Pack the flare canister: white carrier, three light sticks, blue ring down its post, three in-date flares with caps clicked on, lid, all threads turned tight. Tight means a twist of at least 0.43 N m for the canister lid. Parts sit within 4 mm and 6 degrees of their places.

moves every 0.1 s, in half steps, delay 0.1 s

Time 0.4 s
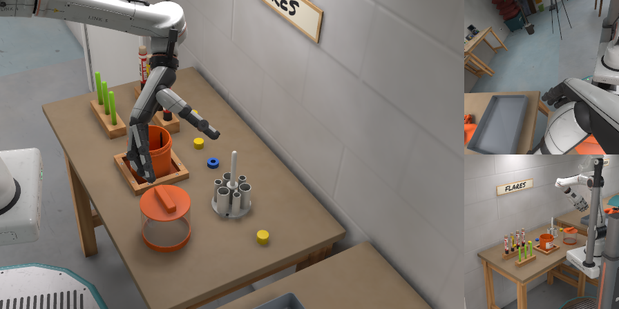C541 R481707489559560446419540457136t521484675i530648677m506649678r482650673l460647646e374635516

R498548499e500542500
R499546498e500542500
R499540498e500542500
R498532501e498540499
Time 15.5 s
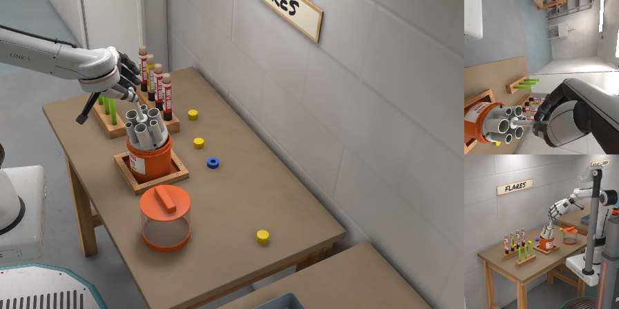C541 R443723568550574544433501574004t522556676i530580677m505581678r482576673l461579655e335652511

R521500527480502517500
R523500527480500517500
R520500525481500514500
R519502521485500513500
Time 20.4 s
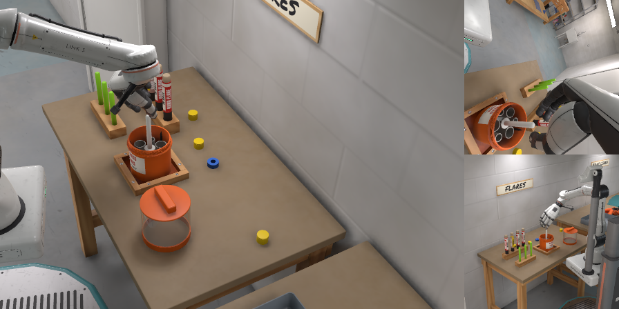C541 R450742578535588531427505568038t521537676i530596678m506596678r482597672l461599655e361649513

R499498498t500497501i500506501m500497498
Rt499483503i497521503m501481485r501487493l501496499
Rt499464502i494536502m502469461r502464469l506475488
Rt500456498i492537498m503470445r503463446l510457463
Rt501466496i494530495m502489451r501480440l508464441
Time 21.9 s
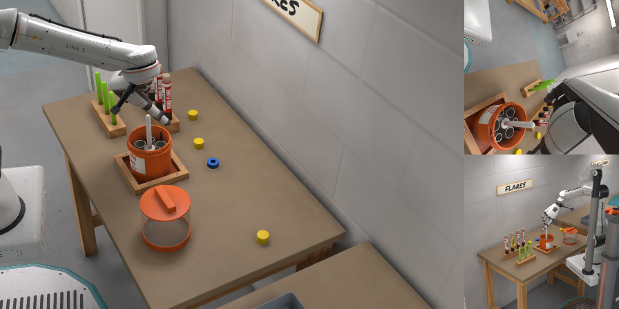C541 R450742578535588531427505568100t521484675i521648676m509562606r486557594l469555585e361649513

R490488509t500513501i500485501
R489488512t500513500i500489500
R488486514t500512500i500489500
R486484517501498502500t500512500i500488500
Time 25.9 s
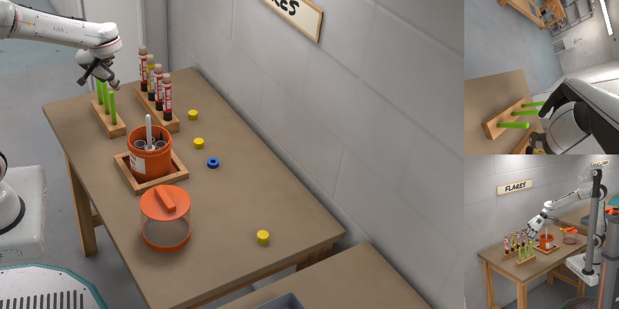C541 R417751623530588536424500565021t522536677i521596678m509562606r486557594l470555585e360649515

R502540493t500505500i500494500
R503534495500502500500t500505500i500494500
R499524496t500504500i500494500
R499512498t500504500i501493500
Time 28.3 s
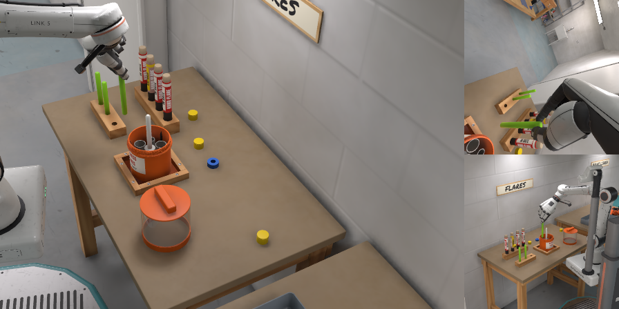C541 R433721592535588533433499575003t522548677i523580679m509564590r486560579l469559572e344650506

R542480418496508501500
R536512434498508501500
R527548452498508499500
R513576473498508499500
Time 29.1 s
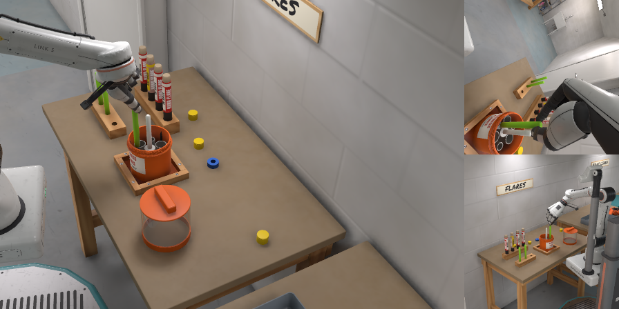C541 R442736574538588528441500581003t522548677i523580679m509564590r486560579l469559572e345650509

hold
hold
R498502501
R495508504
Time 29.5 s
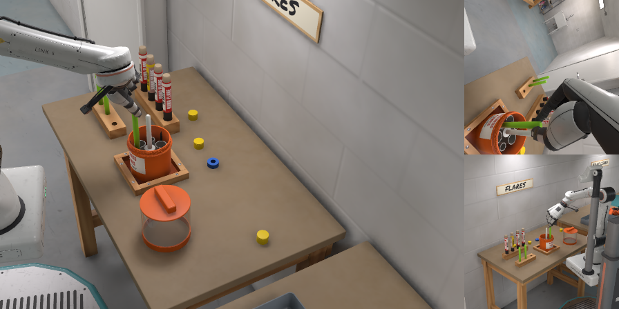C541 R442738574538588528441500581003t522548677i523580679m509564590r486560579l469559572e345650509

R495510504
R496510501
R498512501
R500514500
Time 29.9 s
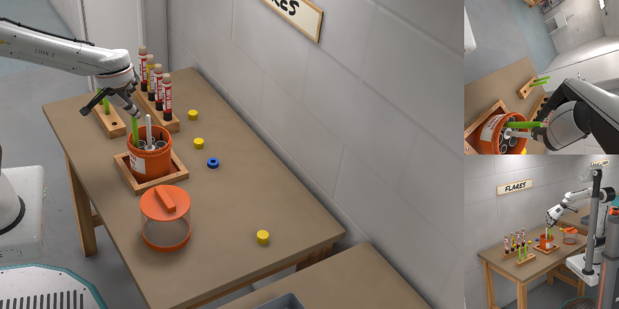C541 R441740574538588528441500581003t522548677i523580679m509564590r486560579l469559572e345650509

R499510498
hold
hold
hold
R501520498
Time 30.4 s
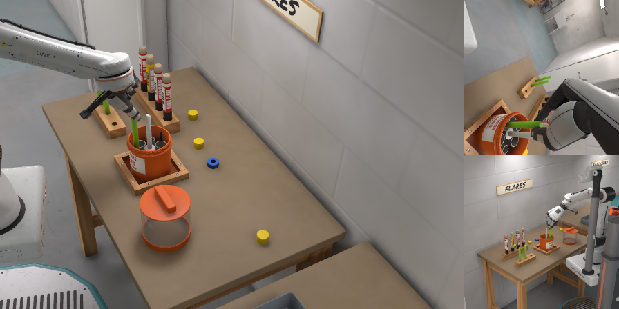C541 R441742574538588528441500581003t522548677i523580679m509564590r486560579l469559572e346650509

R501544498
R501562498
R499562498
R499550498
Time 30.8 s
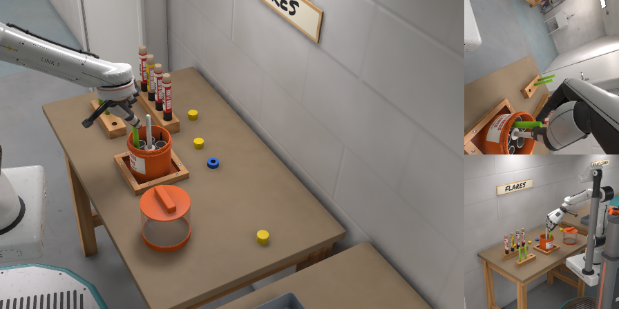C541 R442751574538588528441500581003t522548677i523580679m509564590r486560579l469559572e350649510

R499534498t501507498i500494498m500500499r500501500
Rt500502499i500498499
R498500499t500499500i500501500m500500501r500499500
R498494499t500499500m500500501r500499500
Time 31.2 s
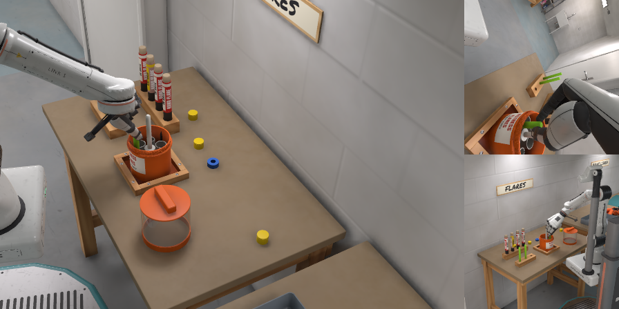C541 R442759574538588528441500581004t521547677i523581679m509564589r486561580l469559572e354649511

R499494498t500498500i500502500
Rt500498500i500502500
Rt500495500i499507500m500499502r500500502l500499502
Rt500491500i498512500m500498507r500499503
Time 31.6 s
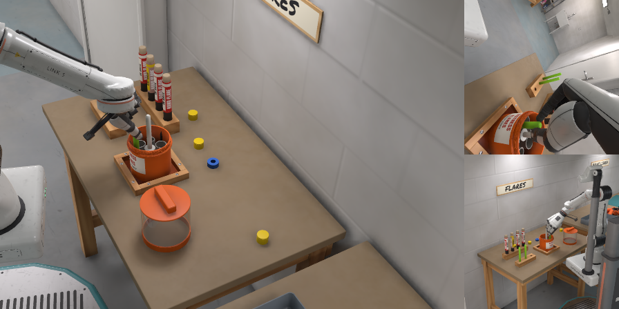C541 R442758574538588528441500581007t521545677i523582679m509564590r486560580l469559572e353649511

Ri498512500m500501506r500498508l500499506
Rt500496500m499501506r500499506l502496506
R499496498t500503500i500499500m499501505r500499504l501498508
R499480498t500500499i500501499r500500503
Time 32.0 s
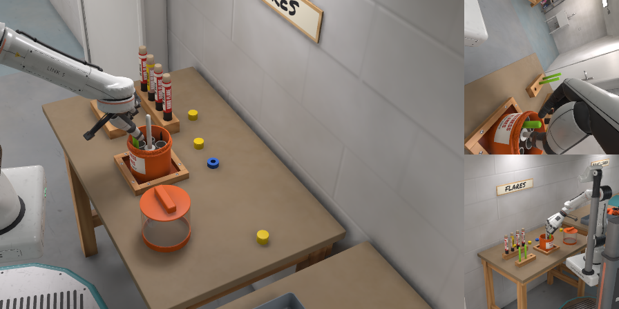C541 R442758574538588528441500581022t521537677i521595679m509564597r486558587l469557578e353649511

R500458500500498500500m500500503l500501504
R495434506500496500500t500498500m500500503r499500503l501500502
R490420516501494502500r499500503
R480430537501492502500m500499502r500500503
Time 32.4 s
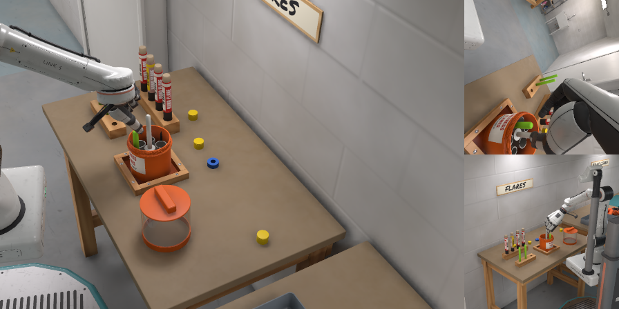C541 R441749575538588528440500580022t521537676i522596678m509563602r486558590l469556584e349649510

R470454559500492500500r500500503l500500501
R461482577500492500500m500499502
R454504583502492501500
R454514587502492501500
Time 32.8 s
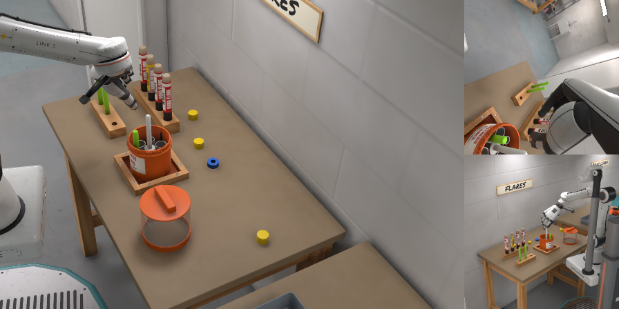C541 R435739587536588529436501576022t521537677i521596678m509562604r486557594l469556585e346650507

R452518588502490501500
R452520588502490501500
R453520586504492501500
R453520586504492501500
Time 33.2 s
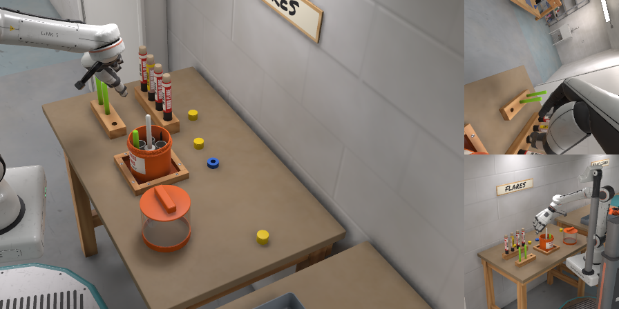C541 R425742606534589531431501572021t521537677i521596678m509562605r486557594l469556585e351649508

R453522586504492501500
R454524583504492501500
R456522576504492501500
R464518561502492501500
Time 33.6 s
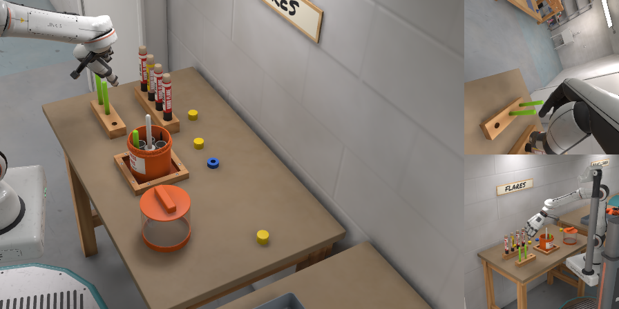C541 R415747625532589533427501569021t521537677i521596678m509562605r486557594l469556585e358649513

R476514543
R487508521
R495502506504498499500
hold
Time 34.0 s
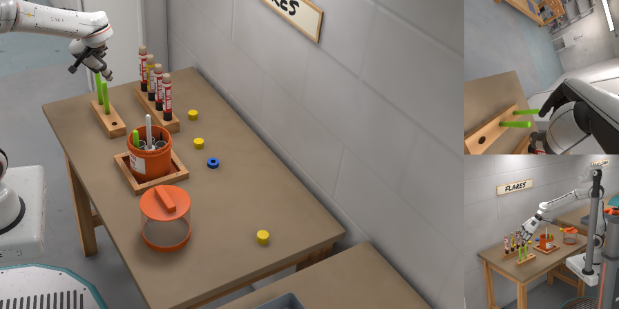C541 R409750635531589534425501566021t521537677i521596678m509562605r486557594l469556585e362649519

hold
R502518499t500502500
R502536499t500506500i500496500
R502542499
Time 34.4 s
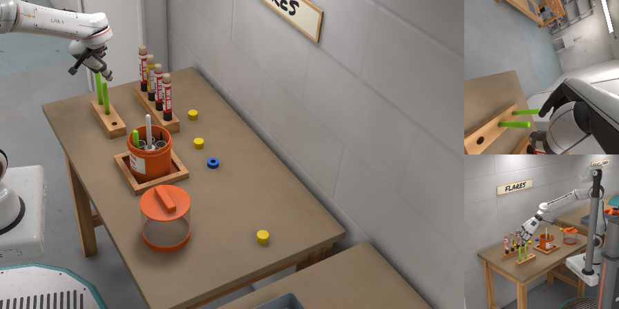C541 R409752636531588535425500566021t521537677i521596678m509562605r486557594l469556585e362649519

R499534498t500505500i500496500
R499524498t500505500i500496500
R499512498t500505500i500496500
Rt500505500i500496500
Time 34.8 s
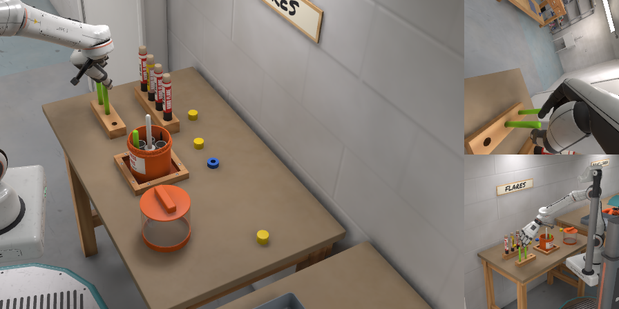C541 R409760636531588535425500566012t521544677i522592678m509562605r486557594l469556585e365650522

R499500498t500505500i500495500
R499500498t500505500i500495500
R499500498501500502500t500505500i500495500
Rt500505500i501495500
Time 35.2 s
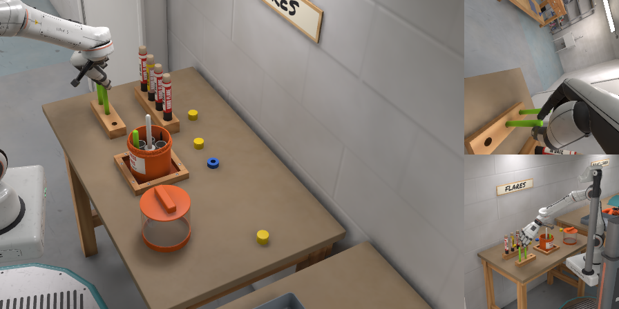C541 R409760636531588535425500566003t521550677i522586678m509562605r486557594l469556585e365650523

Rt500503499i500497499m500500499r500500499l501500499
R499496498t501506497i501493497m500500496r500500496l501500496
R499474498500504500500t501507497m500499495
R499448498500508500500t501509497i501492498m500500495r500500496l501501496
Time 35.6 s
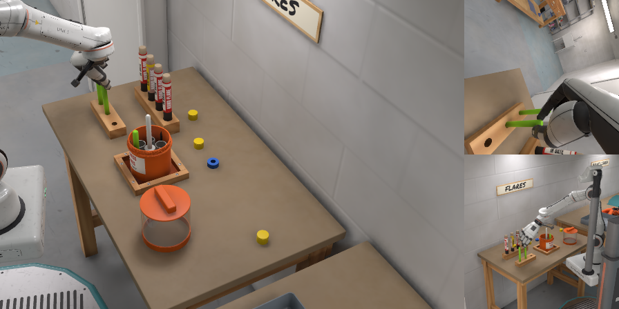C541 R409760636530588535425500566001t521551677i522585678m509562604r486557592l470556584e365650523

R503420495500512500500m500500495r500500496l501501496
R507402489500516500500m500500496r500500496
R518398476500520500500t501508498m500500496r500501496l500501497
R529406464499522498500m500500496r500501496l500501497
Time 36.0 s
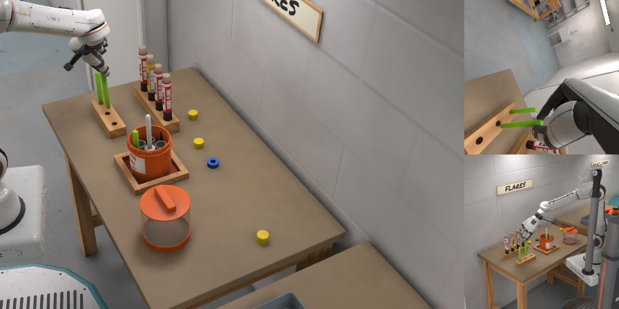C541 R410745635533588533431499572000t521552676i522584678m509562598r486557587l470557578e359649515

R543420449499522498500
R552434438500524500500m500500496r500501496l500501497
R557448428500524500500
R561458425498522499500m500501496r499501497l500501497
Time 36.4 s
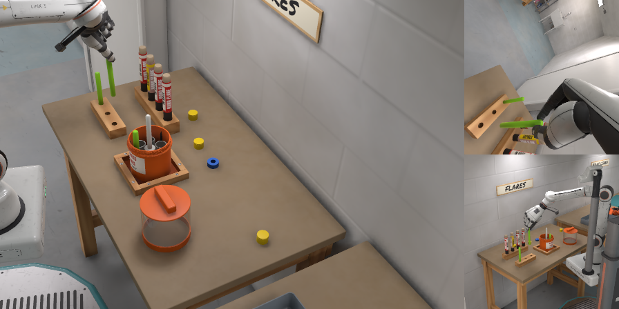C541 R419727624538588527444499583000t522552676i522584678m509563593r486558583l469558575e351649505

R564460422498522499500r499502498
R566460421498524499500
R564462422498524499500
R564464422498524499500
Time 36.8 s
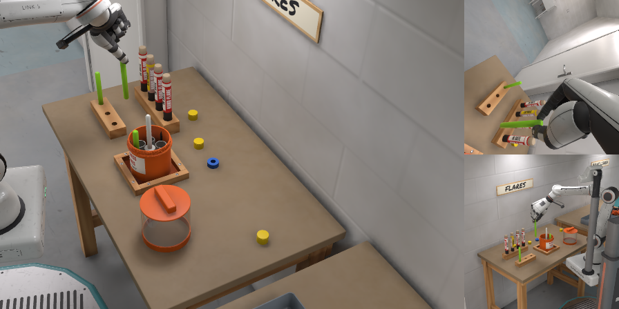C541 R432718608542588520458499591001t522552676i522584678m509564590r486560579l469559572e344651501

R565464424498524499500
R566462423498524499500
R564468422498524499500
R563476424498524499500
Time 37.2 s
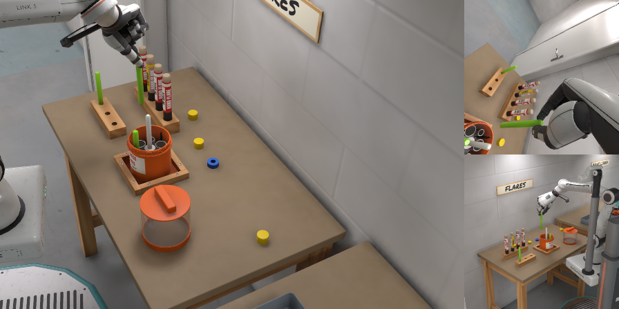C541 R446709591545588513475499597001t522552676i522584678m509564590r486560579l469559572e340651503

R553504436498524499500
R544538451498524499500
R525574472498522499500
R511598488498518499500
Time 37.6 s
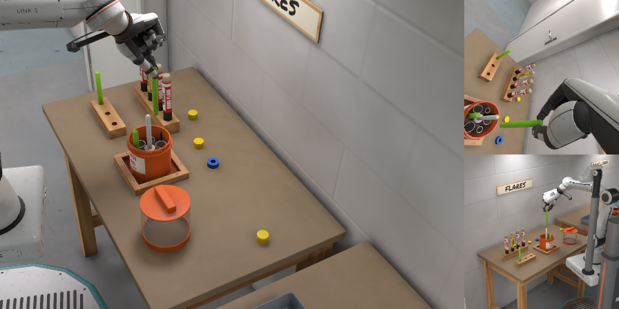C541 R458710576546589505493499600001t522552676i522584678m509564590r486560579l469559572e339651505

R501604498498516499500
R500598500499514498500
R498578501499510498500
R498554499499506498500
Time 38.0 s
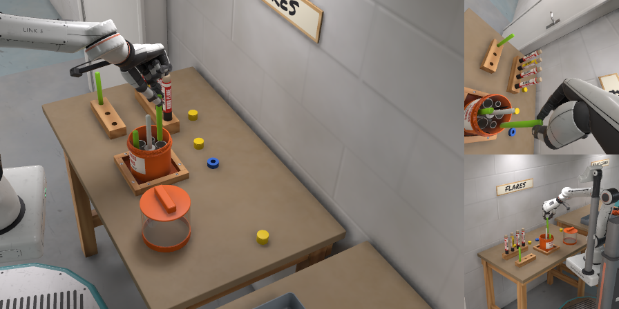C541 R460731575546589498506500600001t522552676i522584678m509564590r486560579l469559572e340651505

R498528499
hold
R500500500
hold
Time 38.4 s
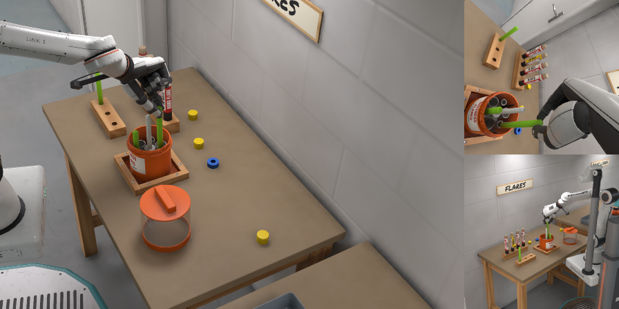C541 R459738575546589496509500600001t522552676i522584678m509564590r486560579l469559572e341651505

hold
hold
R501508502
R504518505
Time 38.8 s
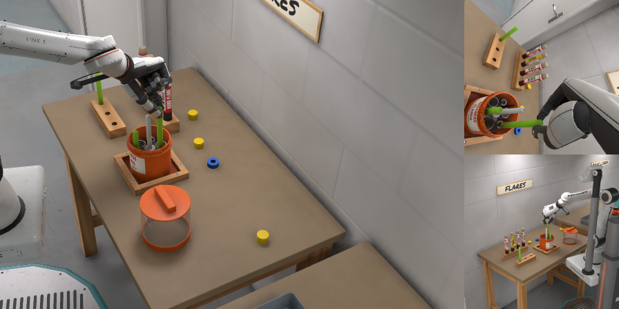C541 R460739575546588496508500600001t522552676i522584678m509564590r486560579l469559572e341651505

R503520503
R500516500
R499508498
R499504498
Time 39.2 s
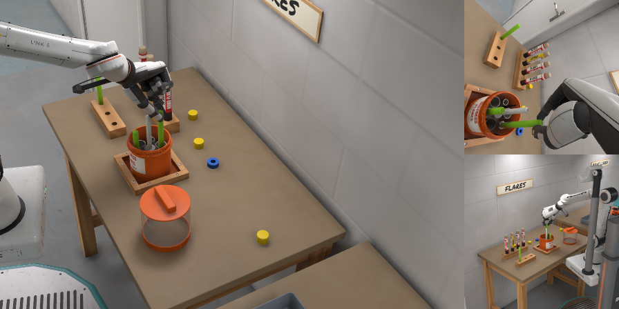C541 R460743576546589496509500600001t522552676i522584678m509564590r486560579l469559572e343650506

hold
hold
R498520494
R497544490
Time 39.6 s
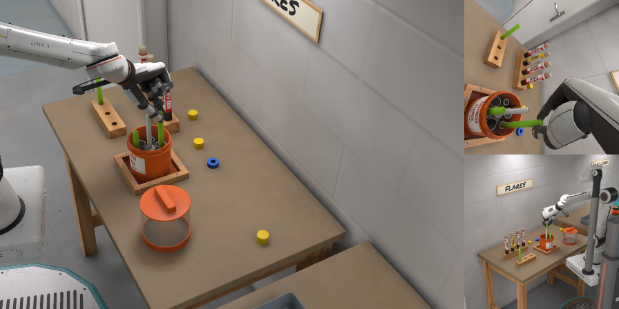C541 R460743576547588496508500600001t522552676i522584678m509564590r486560579l469559572e343650506

R499562490
R498564492
R498552494
R499534498t500506498i501494498r500501500
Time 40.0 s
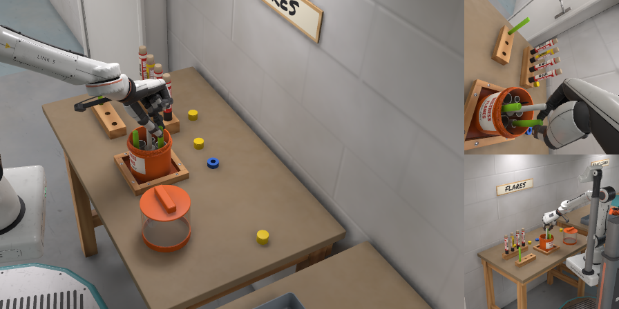C541 R460756574546589496509500600001t522552676i522584678m509564590r486560579l469559572e347650508

Rt500502500i500498500
R498500499t500499500i500501500r500499500
R498496499t500499500i500501500r500499500
R499494498t501498500i500502500
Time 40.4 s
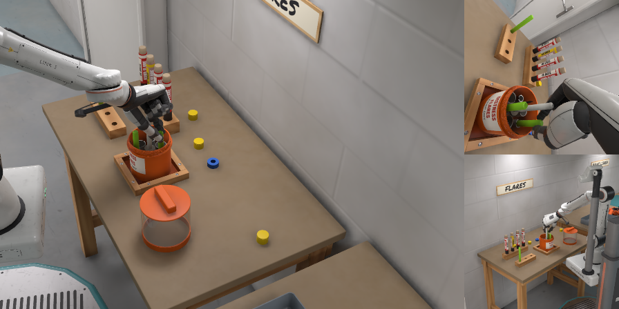C541 R460759574546588496508500600003t522550677i522585678m509564590r486560580l469559572e349649509

Rt500498500i499502500
Rt500493500i499505500m500499502r500500502l500499502
Rt499489500i499510500m500499507r500497504
Rt500490500i500508500m500499506r500498508l500499506
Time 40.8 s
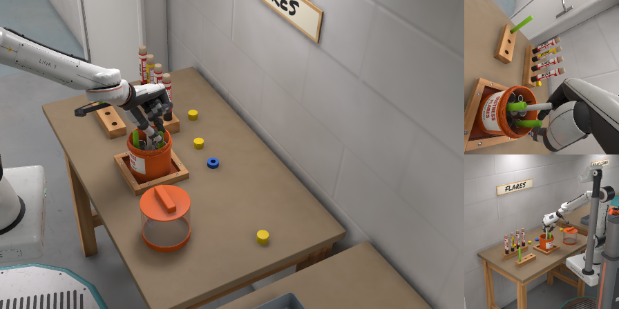C541 R460759574546588496509500600010t522545677i522589678m509563591r486559581l469558573e349649508

Rt500494500m499499510r500499506l502496506
R500498500t500501500i500498500r500500504l501498507
R500482500500496500500t500499500i500500499m500500507r500500503l501499506
R499458498500492500500r500500503
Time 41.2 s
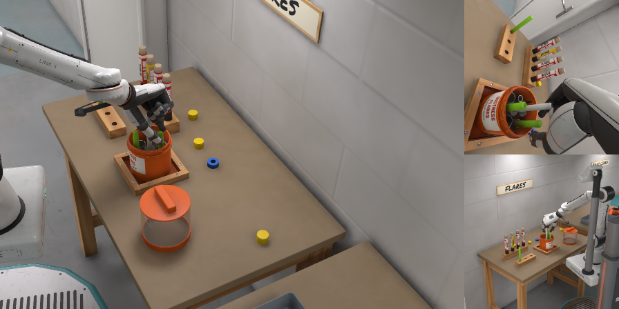C541 R460758574546589496508500600018t521539677i522595679m509561602r486557588l469555581e349649508

R494432502500484500500m500501503r500500503
R488418510499476502500r500500503l501500501
R475428528499470502500r500500503
R461448550499466502500l500500501
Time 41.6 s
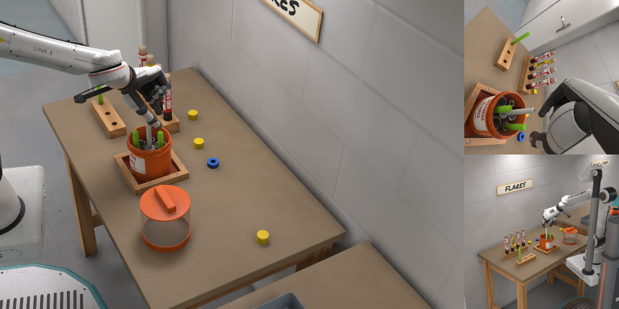C541 R458743576547588503494500600021t521537677i522596678m509562605r486557592l470555584e345650507

R449476566499464504500
R441498574499466504500
R439512579499466504500
R435514581501466504500
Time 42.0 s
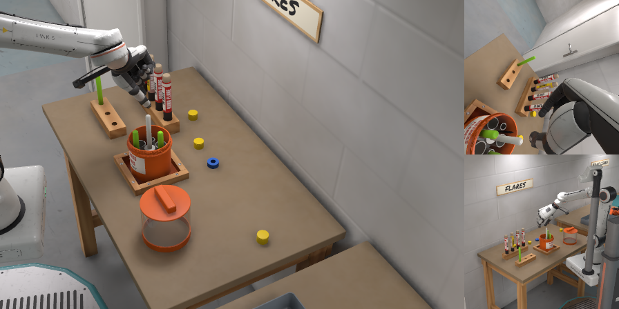C541 R446739591543589513468502595021t521537677i522596678m509562605r486557594l470555585e346650506

R437514580501466504500
R437514580501466504500
R437514582501464504500
R437514582503464503500
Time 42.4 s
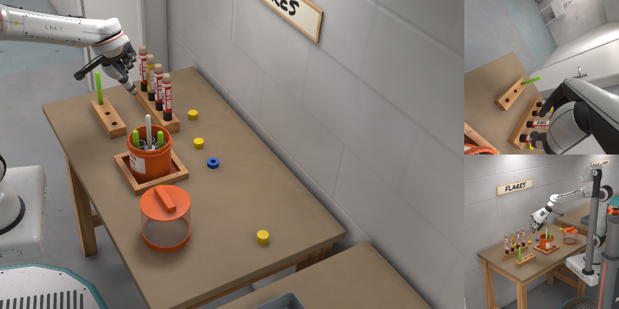C541 R432742610537590522445502584021t521537677i522596678m509562605r486557594l470555585e353649509

R437514580503466503500
R437516580501466504500
R437516580501466504500
R437518580501466504500
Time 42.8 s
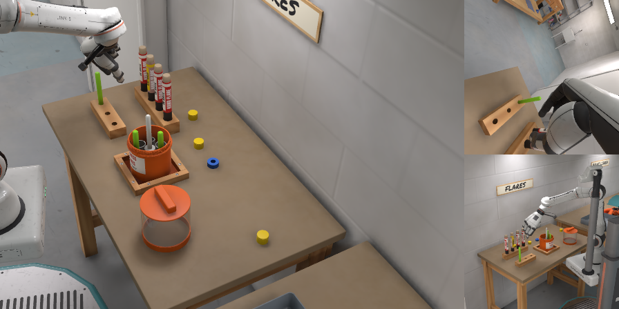C541 R418745628530591530426502567021t521537677i522596678m509562605r486557594l470555585e362649517

R438518578501466504500
R441520574501468504500
R452516561503474503500
R465512544503480503500
